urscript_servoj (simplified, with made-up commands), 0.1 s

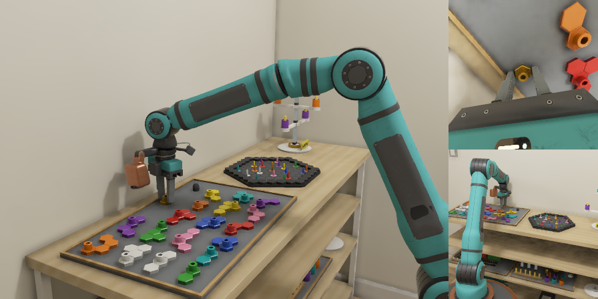R joints 9 21 91 0 68 -64, 837 -116 31, 0 0 -100, -82 57 0, 36. Camera 433 1058 511, 18 -95 -26, -98 -19 0
servoj([0.1492, 0.3669, 1.5814, 0.0032, 1.1912, -1.1092])
rq_move(172)

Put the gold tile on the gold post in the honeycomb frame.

servoj([0.1496, 0.3668, 1.5804, 0.0037, 1.1934, -1.1098])
rq_move(255)
